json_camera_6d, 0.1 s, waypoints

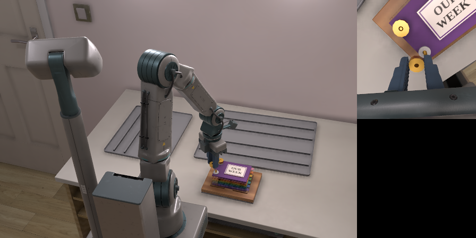R 128 162 1741, 6 81 59, 54 47 -70, 22. Base. Camera 1285, -6 -80 -59
{"arm": {"position": [0.128, 0.162, 1.741], "rotation": [0.841, -0.359, 0.405, 0.538, 0.471, -0.699], "gripper": 0.022}, "base": [0.000, 0.000, 0.000]}

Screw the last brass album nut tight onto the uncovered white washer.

{"arm": {"position": [0.138, 0.171, 1.735], "rotation": [0.900, -0.298, 0.317, 0.432, 0.512, -0.742], "gripper": 0.018}, "base": [0.000, 0.000, 0.000]}
